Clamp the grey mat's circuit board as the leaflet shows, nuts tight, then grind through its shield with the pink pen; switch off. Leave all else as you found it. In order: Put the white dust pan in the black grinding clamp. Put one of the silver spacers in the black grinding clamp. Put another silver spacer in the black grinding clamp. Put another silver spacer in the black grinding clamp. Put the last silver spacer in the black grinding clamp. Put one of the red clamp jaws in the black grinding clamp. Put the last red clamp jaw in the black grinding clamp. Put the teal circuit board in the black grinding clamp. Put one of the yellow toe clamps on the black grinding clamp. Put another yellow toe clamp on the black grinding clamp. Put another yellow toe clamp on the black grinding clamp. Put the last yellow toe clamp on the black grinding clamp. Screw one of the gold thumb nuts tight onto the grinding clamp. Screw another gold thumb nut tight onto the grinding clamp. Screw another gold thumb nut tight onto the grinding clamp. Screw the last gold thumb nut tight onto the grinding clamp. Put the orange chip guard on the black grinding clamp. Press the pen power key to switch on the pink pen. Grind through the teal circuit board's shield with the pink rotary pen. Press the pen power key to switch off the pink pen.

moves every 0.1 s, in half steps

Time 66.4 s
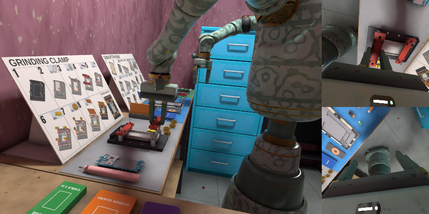C516 R559549539500600500571500571110e619464568 L500566412500600500403500524025e525465361

L500510500
L500502500500500500500
hold
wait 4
L502502502500498500500
L504504504
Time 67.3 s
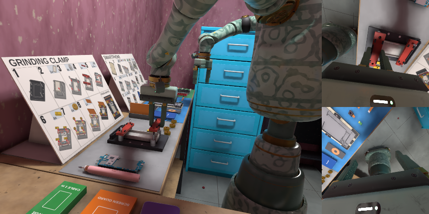C516 R559549539500600500571500571110e619464568 L500567412500600500403500523025e525466362

L504506504
L502508502
L500508500
L500506498
hold
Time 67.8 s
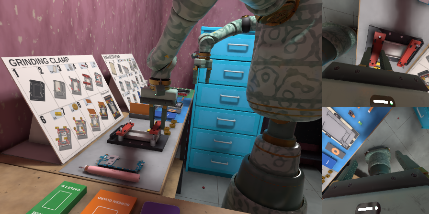C516 R559549539500600500571500571110e619464568 L500569413500600500403500523025e524467363

L502500500
hold
hold
L500508500
L500516500
L500520500
